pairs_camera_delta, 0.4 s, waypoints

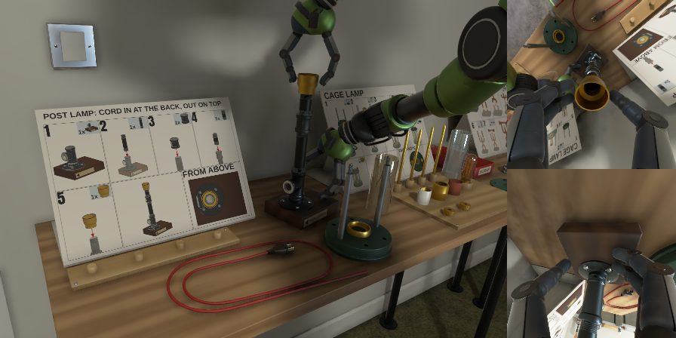R 151 42 982, -46 86 23, 66 50 -56, 60, tips 0 -39 145, 12 38 146, -12 38 147. L 119 -200 836, -3 93 36, -97 -11 20, 49, tips 0 34 145, 12 -33 147, -12 -32 146. Base. Camera 451, 5 -93 -36

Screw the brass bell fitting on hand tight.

R: position x=+0 y=+9 z=-1 rotation rx=+0.3 ry=-0.5 rz=+0.6 grip=+8 thumb thumb_x=+0 thumb_y=+0 thumb_z=+0 index index_x=+0 index_y=+15 index_z=+2 middle middle_x=+0 middle_y=+0 middle_z=+0 | L: position x=-1 y=-1 z=+1 rotation rx=+1.3 ry=-27.6 rz=-9.6 grip=+1 thumb thumb_x=+0 thumb_y=+0 thumb_z=+0 index index_x=+0 index_y=+0 index_z=+0
